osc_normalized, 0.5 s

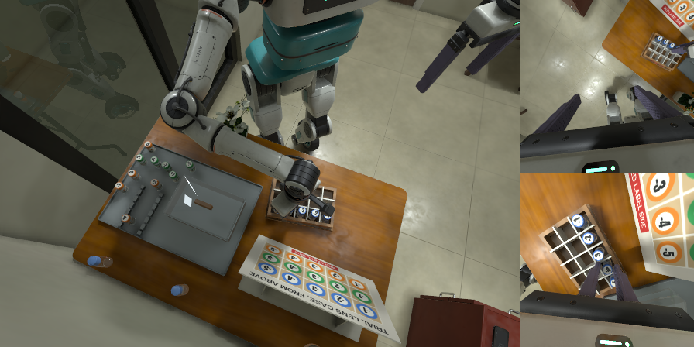R 500 -255 58, 0 0 -100, 33 -94 0, 32. L 420 133 379, 0 0 -100, 0 -100 0, 128. Base. Camera 652 -419 852, -34 15 -93, 38 93 1

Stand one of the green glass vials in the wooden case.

[-0.164, -0.178, 0.254, 0.006, 0.001, -0.025, 0.51, 0.000, 0.000, 0.000, 0.000, 0.000, 0.000, -1.00, 0.000, 0.000, 0.000]
